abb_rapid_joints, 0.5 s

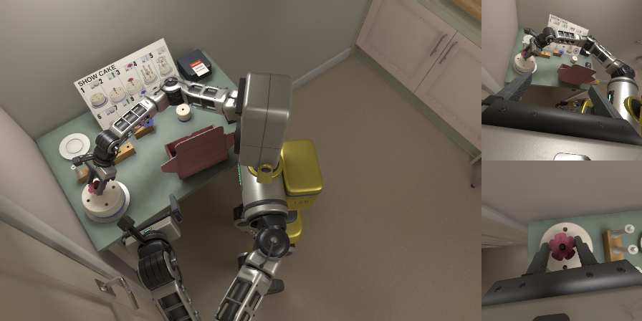R joints 77 33 -78 80 -106 58 9, 613 -99 152, 45 35 -82, 62 -78 0, 49. L joints 93 57 -38 110 -53 85 6, 347 139 496, 17 -80 -57, -92 -33 19, 110. Torso joints 473. Base. Camera 172 458 1360, -6 -45 -89, -99 10 2
T_ROB_R: MoveAbsJ [77.4,32.7,-78.3,80.1,-106.4,58.3,9.0], vmax, fine, tool0;
T_ROB_R: g_MoveTo 49.1;
T_ROB_L: MoveAbsJ [92.8,56.6,-37.6,109.5,-53.3,85.0,5.9], vmax, fine, tool0;
T_ROB_L: g_MoveTo 110.0;
Set_torso [472.8];
Set_base [0.0,0.0,0.0];

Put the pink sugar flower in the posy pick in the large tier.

T_ROB_R: MoveAbsJ [76.2,32.6,-78.7,79.9,-107.2,57.0,9.1], vmax, fine, tool0;
T_ROB_R: g_MoveTo 48.3;
Set_base [-0.1,0.0,0.0];
